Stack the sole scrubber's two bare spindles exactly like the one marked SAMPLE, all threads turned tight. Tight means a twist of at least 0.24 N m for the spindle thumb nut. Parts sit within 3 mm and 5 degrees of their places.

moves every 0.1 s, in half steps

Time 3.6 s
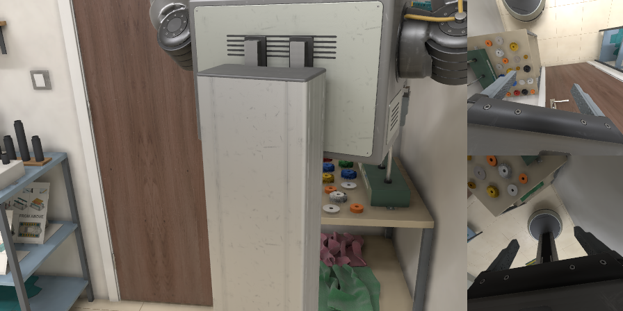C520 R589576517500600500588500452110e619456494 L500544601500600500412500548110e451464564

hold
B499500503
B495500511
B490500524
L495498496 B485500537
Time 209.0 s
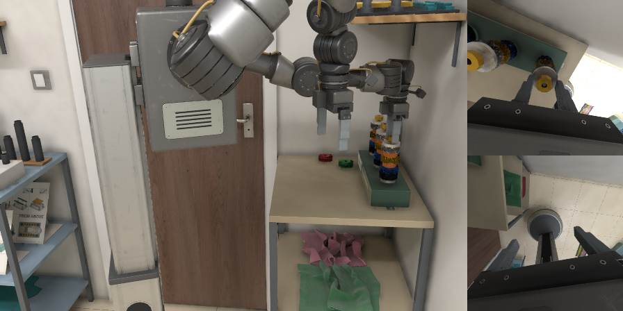C520 R556581496500600500521500402110e559461457 L623611581500600500499500400035e552555567

hold
hold
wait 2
L499500497500544500500
L499500497498590499500e485538516
L499500497498620499500
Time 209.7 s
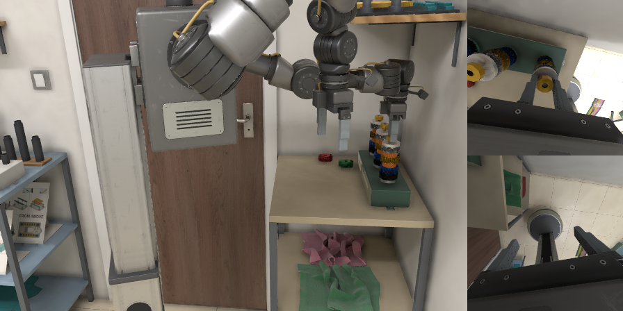C520 R556581496500600500521500402110e559461457 L623611581500600500483500401031e551557568

L500500500500624500500
L500500500500624500500
L500500500500622500500
L500500500500622500500
L500500500500622500500
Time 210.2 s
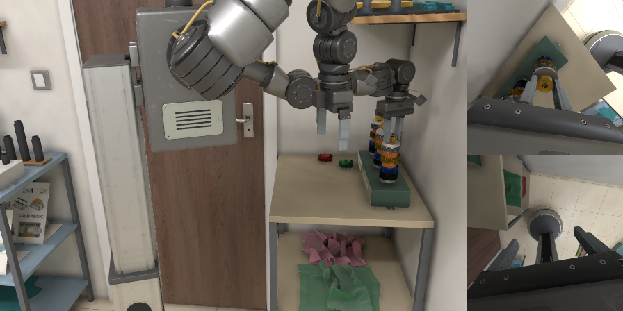C520 R556581496500600500521500402110e559461457 L623611581500600500404500471031e547565572

L502500501500622500500
L502500501500622500500
L502500501500620500500
L502500501500620500500
L502500501500620500500
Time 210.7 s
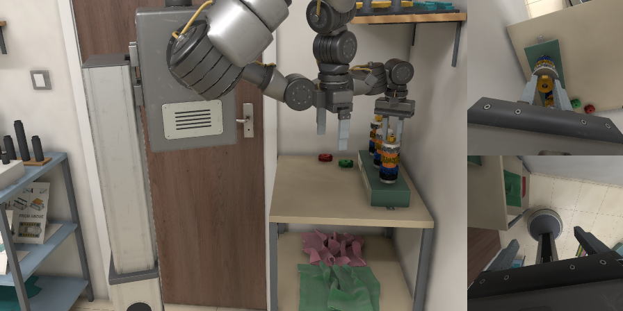C520 R556581496500600500521500402110e559461457 L623611581500600500424500565031e546567574

L502500501500622500500
L504500500500622500500e511474515
L504500500500622500500
L504500500500622500500
L504500500500622500500
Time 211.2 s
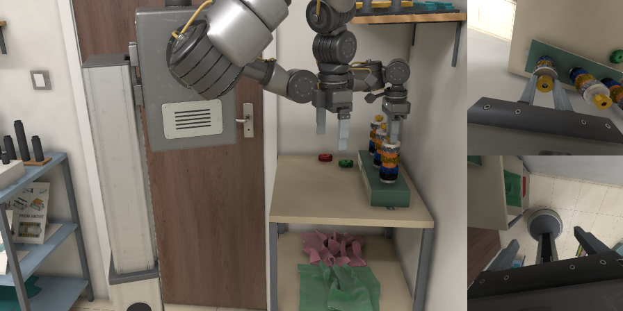C520 R556581496500600500521500402110e559461457 L623611581500600500515500599031e548562577

L504500500500622500500
L503500497500620500500
L503500497500620500500
L503500497500622500500
L503500497498622499500
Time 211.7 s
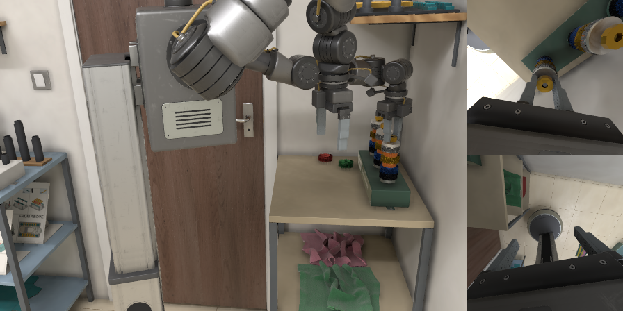C520 R556581496500600500521500402110e559461457 L623611582500600500591500540031e551552582

L503500497500622500500
L501500496499622502500
L501500496500622500500
L501500496499622502500e504482500
L501500496500622500500e501498498
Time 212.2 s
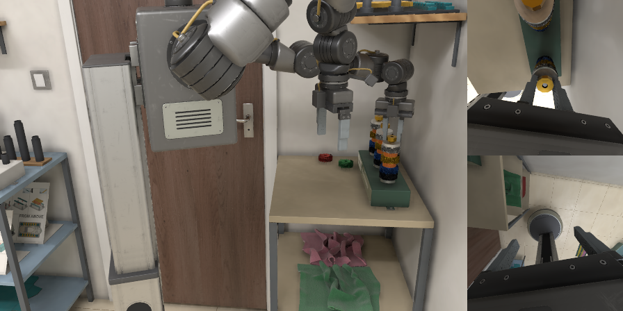C520 R556581496500600500521500402110e559461457 L623611582500600500588500453031e553544584

L501500496500622500500
L501500496500622500500e498504499
L499500497500620500500
L499500497500620500500e499500502
L499500497500620500500
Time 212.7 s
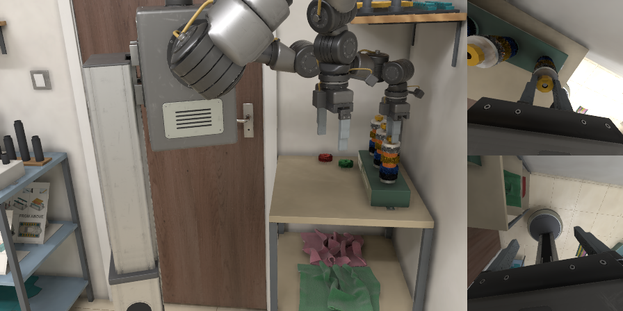C520 R556581496500600500521500402110e559461457 L623611581500600500498500400031e553544584

L501500498499614502500e501500496
L501500498499578502500
L501500498500536500500
hold
hold
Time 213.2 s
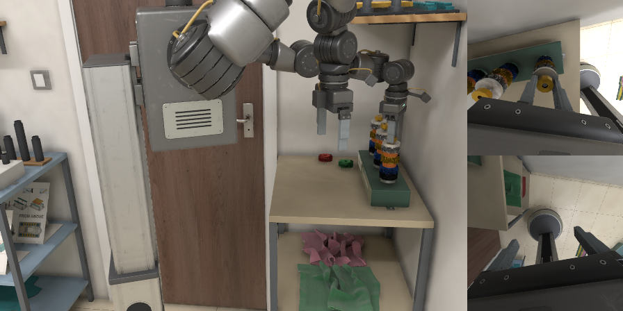C520 R556581496500600500521500402110e559461457 L623612581500600500446500416031e553544583

L500500500
hold
L500500500500500500511
hold
hold
hold
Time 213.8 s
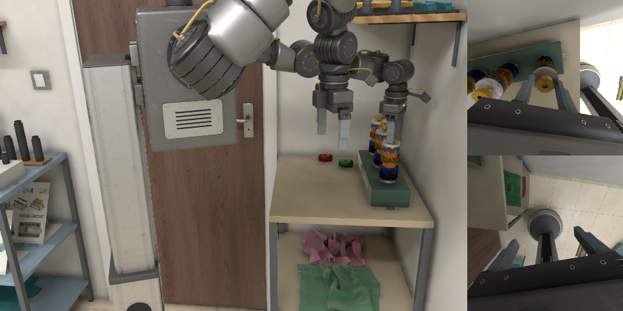C520 R556581496500600500521500402110e559461457 L623612581500600500446500416042e553544583

Le499510497
Le494524498
Le493530497
L500500500500480500500e488544491
L500500500500438500500
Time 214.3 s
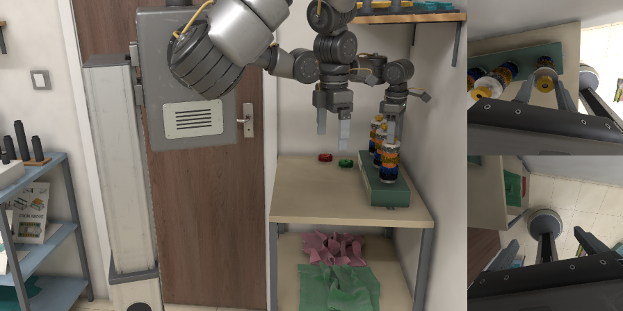C520 R556581496500600500521500402110e559461457 L623611581500600500453500412042e552549583

L498500499500398500500
L500498500500380500500e486548480
L498500499500376500500
L500500500500378500500
L500500500502376501500
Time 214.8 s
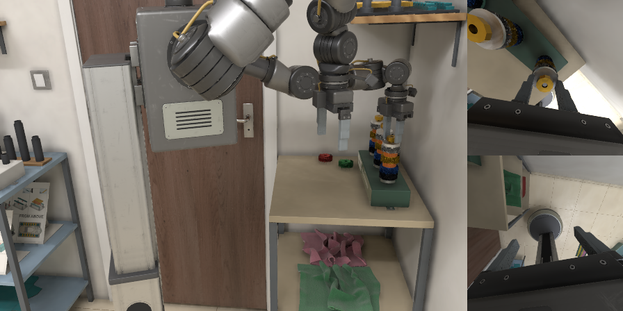C520 R556581496500600500521500402110e559461457 L623611581500600499547500412042e549561578

L501500498502378501500
L498502499502378501500
L500500500500378500500
L500500500500378500500
L500498500500378500500
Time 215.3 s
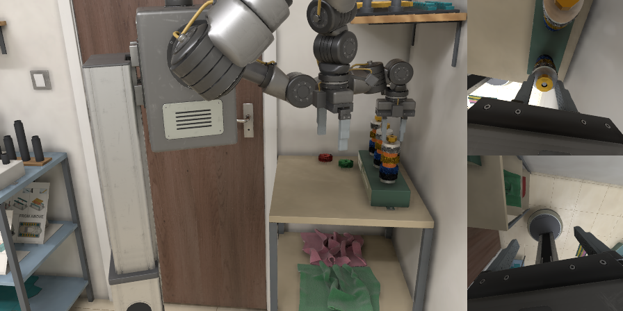C520 R556581496500600500521500402110e559461457 L623611581500600499600500494042e547566575

L498500499502378501500
L498500499502378501500
L500500500502378501500
L500500500500376500500
L500500500500376500500e509482486
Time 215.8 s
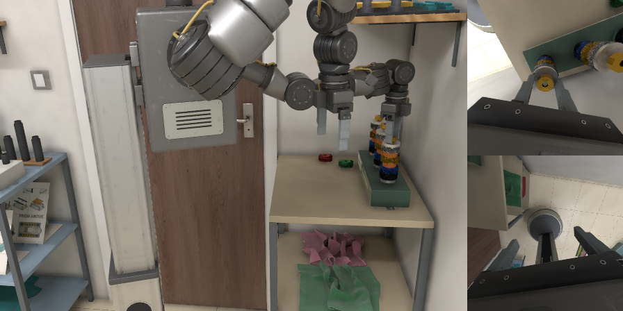C520 R556581496500600500521500402110e559461457 L623612581500600500565500576042e547566573

L500500500500378500500
L500498500502378501500
L500498500502378501500
L500500500500378500500e520456480
L500500500500378500500
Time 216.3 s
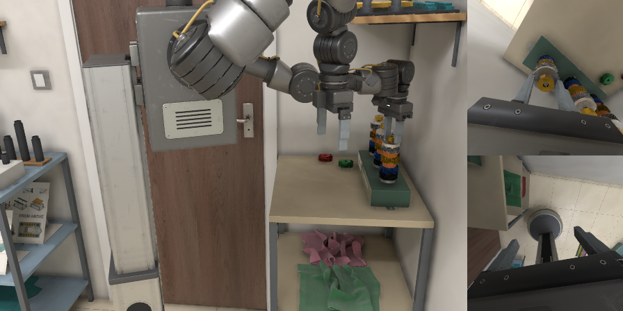C520 R556581496500600500521500402110e559461457 L623612581500600499460501592042e550559569

L500500500500378500500
L500498500500378500500
L500498500500378500500
L500498500499378502500
L498500499499378502500
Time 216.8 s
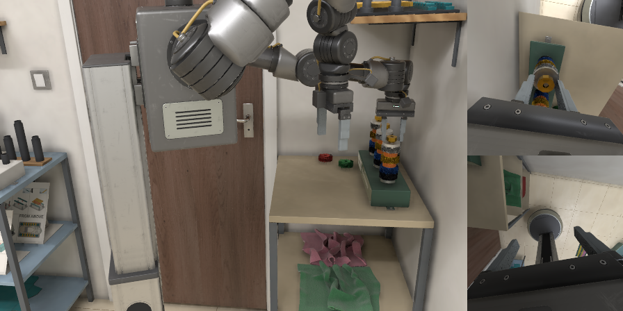C520 R556581496500600500521500402110e559461457 L623612581500600499401500514042e554548565

L500500500502378501500
L500500500502376501500e503486497
L500498500500376500500e500502500
L500498500500378500500
L500500500500378500500e498506499
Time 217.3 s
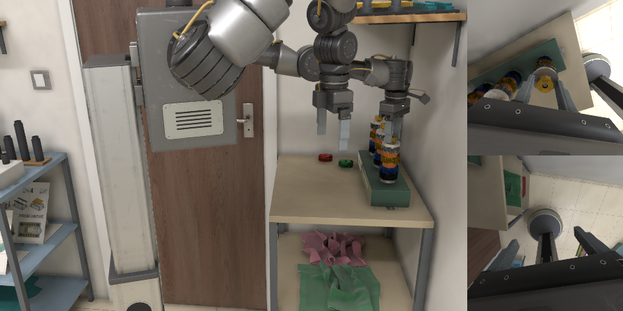C520 R556581496500600500521500402110e559461457 L623612581500600500435500424042e555545565

L500498500500376500500
L498502499500376500500e498506499
L500498500500398500478e498506499
L500500500500444500500
hold
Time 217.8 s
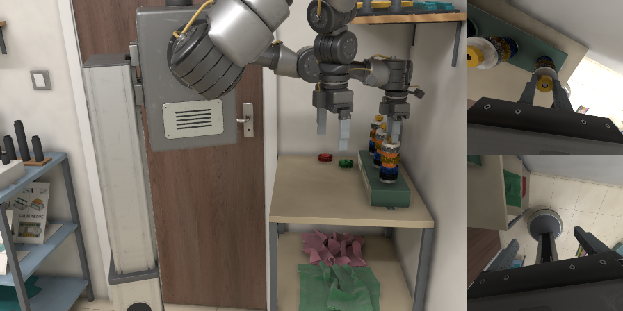C520 R556581496500600500521500402110e559461457 L623611581500600500506500400031e555545565

hold
hold
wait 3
Le496518500
Le492530504
L501500498500516500500e490536505
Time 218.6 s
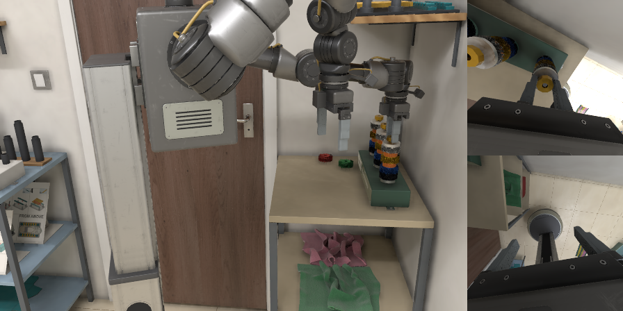C520 R556581496500600500521500402110e559461457 L623611581500600500506500400031e554548565

L501500498500558500500
L501500498500596500500
L501500498500616500500
L500500500500620500500
L500500500499622497500
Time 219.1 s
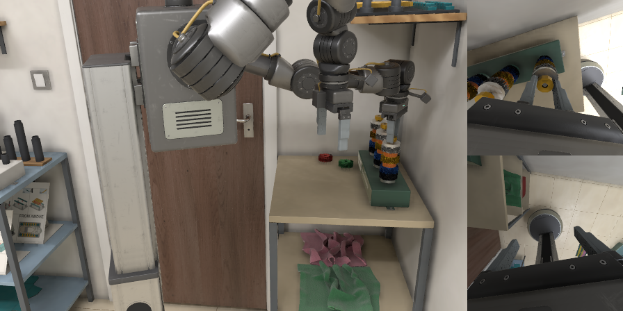C520 R556581496500600500521500402110e559461457 L623612581499600500432500427031e551556568

L500500500499622497500
L500500500500620500500
L500500500500618500500
L502500501500620500500
L502500501500622500500
